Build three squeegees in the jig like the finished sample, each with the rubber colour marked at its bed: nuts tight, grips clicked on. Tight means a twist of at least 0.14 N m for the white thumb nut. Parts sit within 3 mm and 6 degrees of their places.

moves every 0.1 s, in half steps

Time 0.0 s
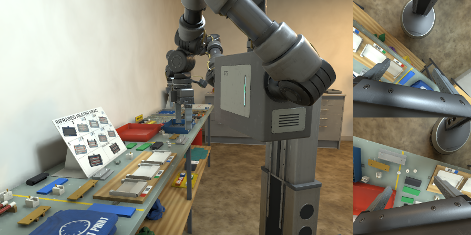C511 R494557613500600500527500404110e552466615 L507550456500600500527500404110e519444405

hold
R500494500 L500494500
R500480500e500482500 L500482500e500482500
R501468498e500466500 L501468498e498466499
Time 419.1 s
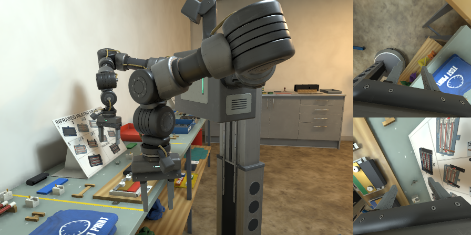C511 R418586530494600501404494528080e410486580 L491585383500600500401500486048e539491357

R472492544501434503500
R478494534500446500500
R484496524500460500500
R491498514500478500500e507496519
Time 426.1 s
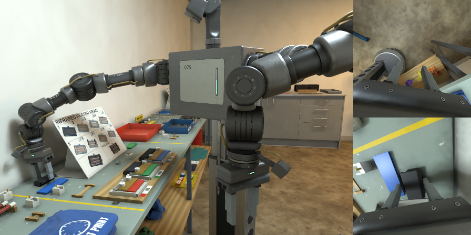C511 R358614492518598495405519525056e397518522 L539585372500600500412500453048e593491363

hold
R500500500500500500483
hold
hold
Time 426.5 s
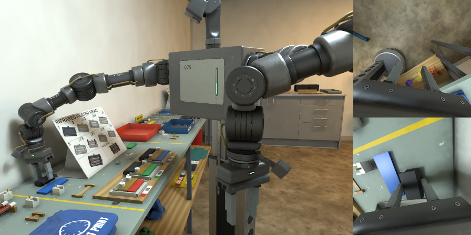C511 R358614492518598495405519525048e397518522 L539585372500600500412500453048e593491363

R500500500
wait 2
R500464500
R504428500500498500500
R526402492500496500500
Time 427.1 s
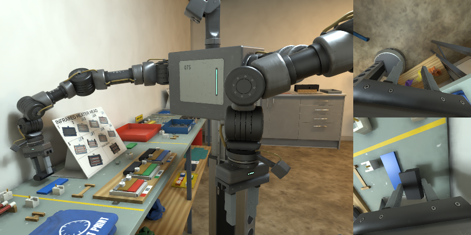C511 R359606492518598495405519524048e395512525 L538585372500600500412500453048e593491363

R557404487501494498500
R591434476
R617474471501500498500
R629496466
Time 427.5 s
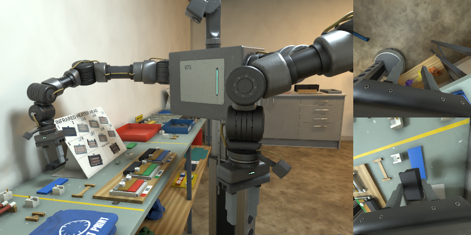C511 R378595487518598496404518522048e393502538 L539585372500600500412500453048e593491363

R632500465
R634500464499502497500
R635500467e501504489
R636500465501502498500
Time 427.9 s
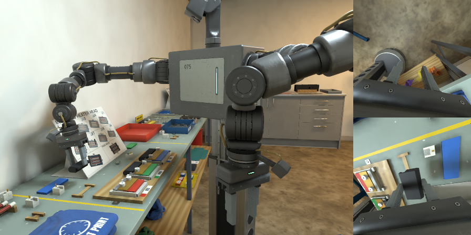C511 R405594480518598496405519523048e393503540 L539584372500600500412500453048e593491363

R636500465
R636504465501502498500
R629504466
R611526471
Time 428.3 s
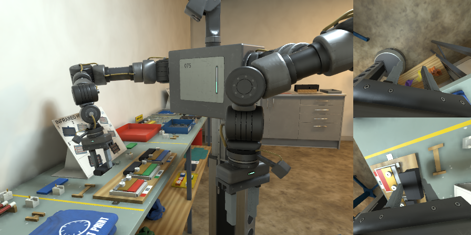C511 R432595472518598496405519525048e394506528 L539585372500600500412500453048e593490363

R585548478498496499500e515540441
R549556490e512536459
R519546498500496500500e507528481
R502526501
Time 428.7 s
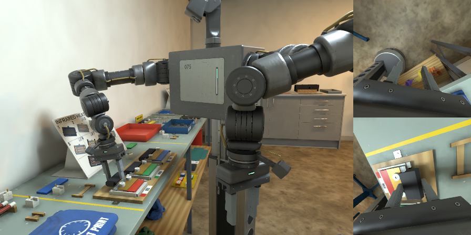C511 R441605470518598496404519522048e397513519 L539585372500600500412500453048e593491363

hold
R500500500
hold
hold
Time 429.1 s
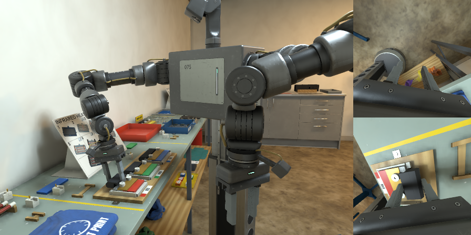C511 R441606470518598496404519522048e397514519 L539585372500600500412500453048e593491363

hold
hold
R500504500499500497500
R500508500
R498510499
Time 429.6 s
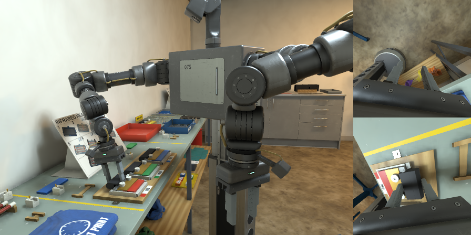C511 R441607470520598496404520522048e397515520 L539585372500600500412500453048e593491363

R498510499
R500510500
R502510501
R502508501
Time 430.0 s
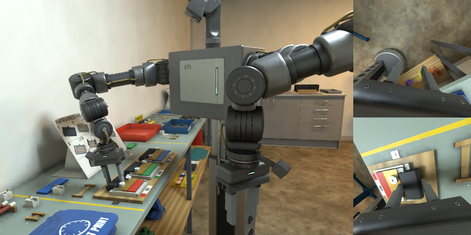C511 R441609470520598496404520522048e397516520 L539585372500600500412500453048e593491363

R499506502
R499506502
R499508502500500500500
R499512502
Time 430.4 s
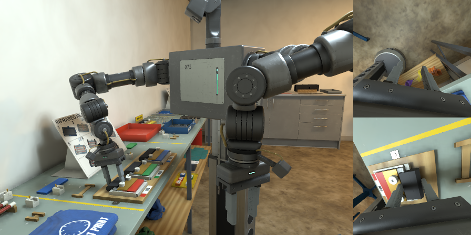C511 R441610470520598495404520522048e397517520 L539585372500600500412500453048e593491363

R500500500
hold
hold
hold
hold
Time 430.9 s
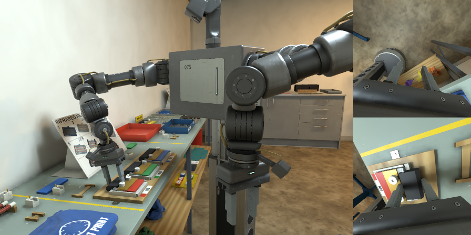C511 R441610470519598495404520522048e397517520 L539585372500600500412500453048e593491363

hold
R500502500500500500514
R500502500500500500509
hold
hold
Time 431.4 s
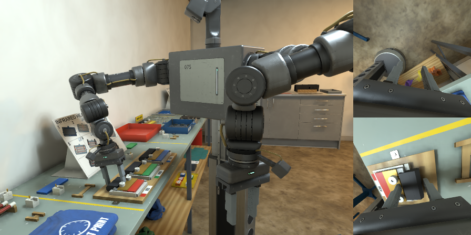C511 R441610470519598496404520522057e397517520 L539585372500600500412500453048e593491363

hold
R500494500
R500472500
R499444502
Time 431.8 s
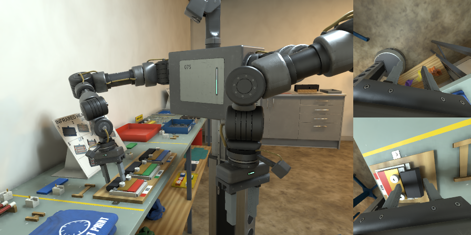C511 R441606470519598495404520522057e397516520 L539585372500600500412500453048e593491363

R500418504503500508500
R500404504504500515523e501422478 Le500498500
R501410507506500520500e512406461
R500426509507500523500e520396452
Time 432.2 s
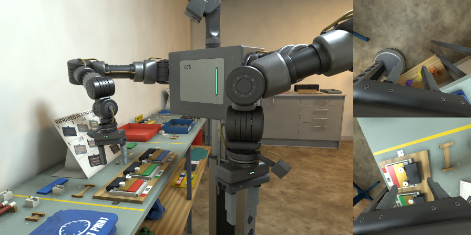C511 R441588471508600498403509522080e397501517 L539585372500600500412500453048e593491363

R500450509506500520500e523414456
R499466506505500513500e519442469
R498484504e512470484
Re505490494
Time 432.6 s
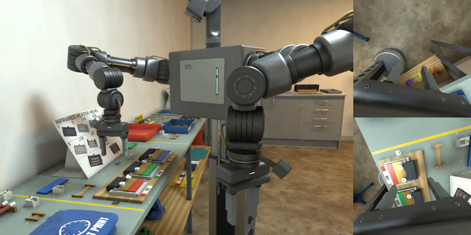C511 R441582472500600500403500522080e401488510 L539585372500600500412500453048e593491363

R499500502500500500500
hold
R500500500
hold
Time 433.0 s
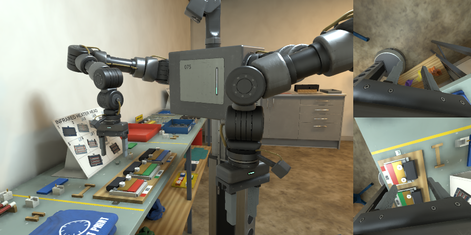C511 R441582472500600500403500522080e401488510 L539585372500600500412500453048e593491363

hold
hold
hold
hold
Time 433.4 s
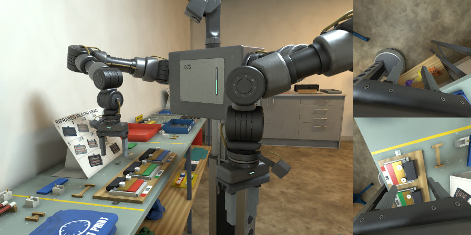C511 R440582472500600500403500522080e401488510 L539585372500600500412500453048e593491363

hold
hold
hold
hold
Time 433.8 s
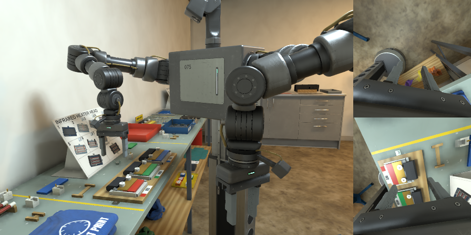C511 R441582472500600500403500522080e401488510 L539585372500600500412500453048e593491363

done
